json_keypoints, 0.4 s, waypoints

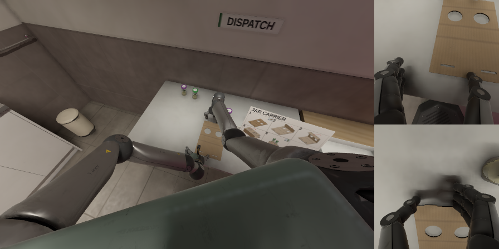R 639 -374 20, 5 -1 -100, -48 -88 -2, 67, tips 0 -43 145, 23 42 147, 0 42 147, -23 42 147. L 396 -167 24, 61 -27 -75, -47 -88 -7, 126, tips 0 73 146, 23 -74 147, 0 -74 147, -23 -75 147. Base. Head -16 56. Camera 123 -22 814, 54 -15 -83, -27 -96 0
{"right": {"points": [632.9, -373.4, 139.9, 660.5, -336.1, 21.0, 618.4, -412.4, 19.2], "thumb": [0.0, -43.2, 145.1], "index": [23.0, 41.5, 146.7], "middle": [0.0, 41.6, 146.7], "ring": [-23.0, 41.9, 146.7]}, "left": {"points": [322.5, -134.6, 113.0, 361.5, -230.9, 18.5, 430.1, -102.3, 28.5], "thumb": [0.0, 73.4, 145.8], "index": [23.0, -74.1, 146.5], "middle": [0.0, -74.1, 146.5], "ring": [-23.0, -74.8, 146.7]}, "base": [0.0, 0.0, 0.000], "head": [-0.275, 0.973]}

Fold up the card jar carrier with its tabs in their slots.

{"right": {"points": [637.3, -371.1, 140.8, 663.5, -331.8, 22.1, 622.4, -409.3, 19.8], "thumb": [0.0, -43.6, 145.2], "index": [23.0, 42.1, 146.7], "middle": [0.0, 41.9, 146.8], "ring": [-23.0, 41.9, 146.9]}, "left": {"points": [323.5, -135.9, 104.8, 363.4, -227.0, 5.6, 434.5, -101.1, 26.1], "thumb": [0.0, 76.4, 144.8], "ring": [-23.0, -71.1, 148.2]}, "base": [0.1, 0.3, 0.001]}
